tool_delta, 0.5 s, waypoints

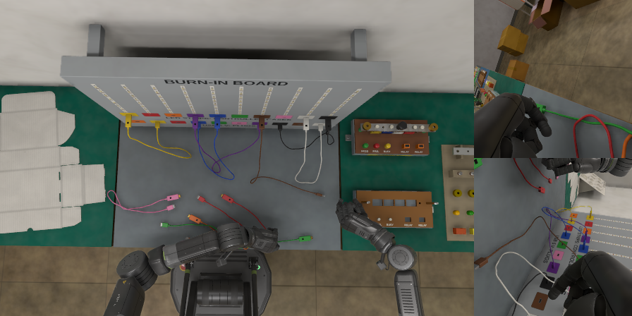R 363 1112 1, 1 59 81, -100 0 1, 16, tips 15 25 124, 15 69 125, 6 43 74, -10 40 66, -21 39 59. L 108 1224 -107, 20 93 31, -85 0 53, 16, tips 17 -25 106, 17 -70 108, 7 -43 75, -10 -40 66, -21 -39 60. Base. Camera 1275, 1 99 13, 100 -1 0

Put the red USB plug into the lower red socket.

R500500500t500500500i500500500m500500500r500500500l500500499 L501597491471479444499t500500500i500500500m500500500l500500500 B500500500
